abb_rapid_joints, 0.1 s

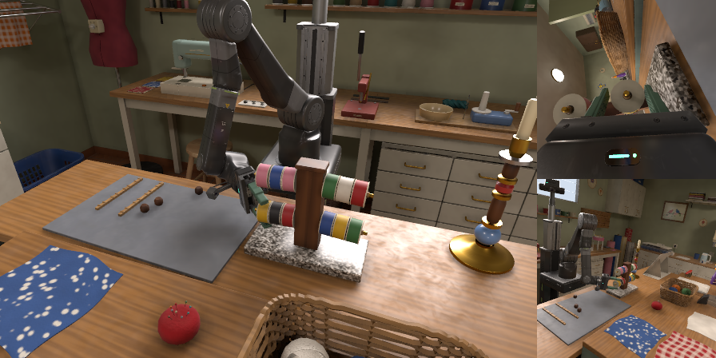R joints 25 53 107 110 78 117, 533 28 89, 74 67 -9, -17 5 -98, 63. Torso joints 406. Base. Camera 1212 255 570, -84 -27 -48, -31 95 0
MoveAbsJ [25.3,52.7,107.4,109.7,77.6,117.4], vmax, fine, tool0;
g_MoveTo 63.5;
Set_torso [406.3];
Set_base [0.0,0.0,0.0];

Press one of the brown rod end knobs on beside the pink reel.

MoveAbsJ [26.1,52.8,107.1,108.8,77.8,117.7], vmax, fine, tool0;
Set_base [0.0,-0.1,0.0];
